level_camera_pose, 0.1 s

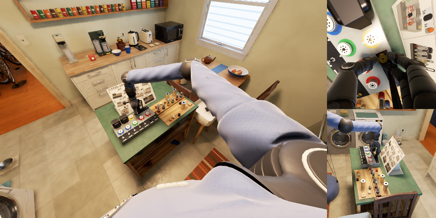R -243 789 641, 0 100 0, -22 0 98, 14, tips 0 -20 176, 15 22 178, -15 10 178. Base. Head -17 49. Camera 1717, 1 76 65, 100 -1 0
R439697410500600500478500598014t500500500i500500500m500500500 B500500500 E500500

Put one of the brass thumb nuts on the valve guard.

R438697410500600500456500590023t500495500i500504500m500510500
